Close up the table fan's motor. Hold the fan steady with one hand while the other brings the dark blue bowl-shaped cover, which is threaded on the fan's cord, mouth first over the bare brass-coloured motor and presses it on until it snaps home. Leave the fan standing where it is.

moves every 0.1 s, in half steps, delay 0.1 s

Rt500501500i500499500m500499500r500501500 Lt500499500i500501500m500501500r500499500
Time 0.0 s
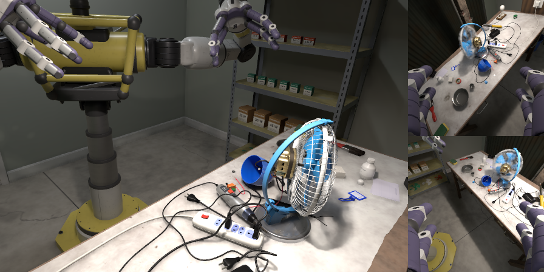C524 R411532448576564513520497402202t529383735i529616735m471616735r471384735e268566434 L540531520521562425405530498202t529617735i529383734m471383734r471617734e559549670

R504502499502502499500t500512500i500488500m500488500r500512500 L501504496500502500500t500488500i500512500m500512500r500488500
R511508497505504497500 L502508492502504499500i500512500m500512500r500488500
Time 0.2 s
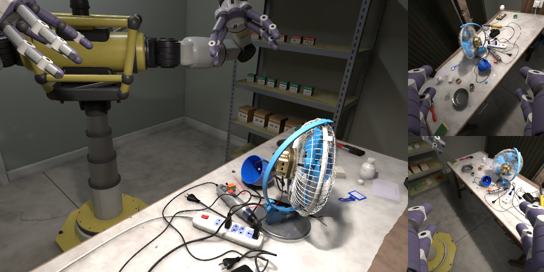C524 R411532448576563513520497402202t529385735i529615735m471615735r471385735e268566434 L540531520521562425405530498202t529616735i529384735m471384735r471616735e559549670

R525518492510506494500t500510499i500489499m500489499r500511499 L506520483502508499500t500490500i500511500m500511500r500489500
R538528487517510490500t500506499i500490499m500490499r500510499 L511532472505512497500t500494500i500511500m500511500r500489500
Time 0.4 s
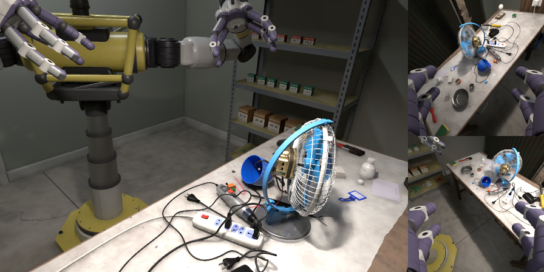C524 R413533447577562513518499402184t529395735i529605735m471605735r471395735e268568434 L540532519520563425405530501185t529605735i529395735m471395735r471605735e559549670

R552536484524514488500t500505500i500489500m500489500r500511500 L515542465507514496500t500495500i500511500m500511500r500489500
R558542482527516484500t500506500i500488500m500488500r500512500 L515548456507518496500t500494500i500511500m500511500r500489500
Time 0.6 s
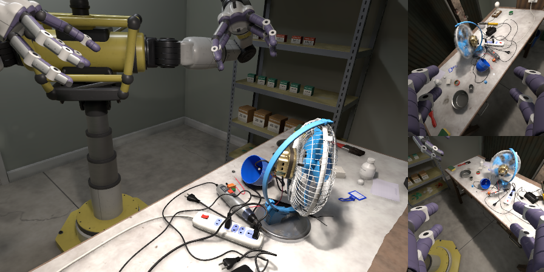C524 R418537446580558515513506401173t529399734i529598734m471598734r471402734e269572435 L541536515516565425405531506174t529601735i529401735m471401735r471598735e560550670

R561546481527518482500t500508500i500488500m500488500r500512500 L516550455507520496500t500493500i500511500m500511500r500489500
R563548481530520481500t500508500i500488500m500488500r500512500 L518552455508520494500t500492500i500511500m500511500r500489500
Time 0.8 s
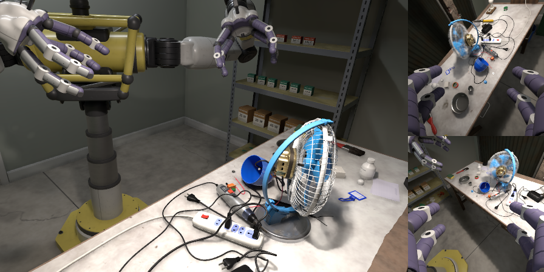C524 R424541444584553516508516402162t529403734i529591735m471591735r471409735e272579436 L543542510511567426406532515164t529597735i529408735m471408735r471592735e561549668

R565548482530520481500t500508500i500488500m500488500r500512500 L518554455508518494500t500492500i500511500m500511500r500489500
R563546481528520480500t500509500i500488500m500488500r500512500 L516552455508518494500t500492500i500511500m500511500r500489500
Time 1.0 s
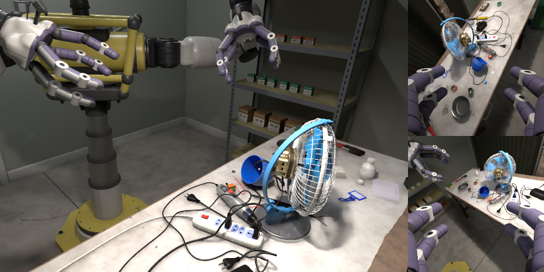C524 R432546442588546515502528404149t529409734i529583734m471583734r471417734e274588438 L545548505507569428409533524151t529592735i529415735m471415735r471585735e563549666

R562546483528520480500t500509500i500488500m500488500r500512500 L516550455508518494500t500491500i500512500m500512500r500489500
R565548482530520481500t500510500i500488500m500488500r500512500e531590539 L516554453507518496500t500491500i500510500m500510500r500490500e524496463
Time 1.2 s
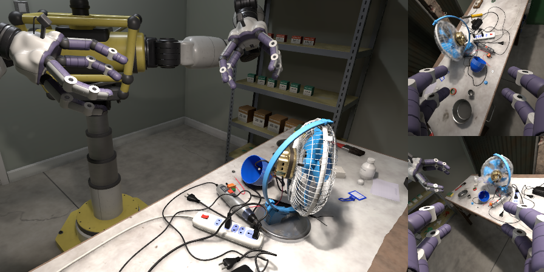C524 R439550440591539513498538408135t529414734i529576734m471576734r471424734e276596441 L546553501503572430412534532139t529587735i529422735m471422735r471578735e565548663

R565548482530520481500t500510500i500488500m500488500r500512500e534590544 L516552453507520496500t500491500i500505500m500505500r500495500
R564546484527520482500t500510500i500489500m500489500r500511500e535586546 L518552455508520494500t500490500i500503500m500503500r500497500
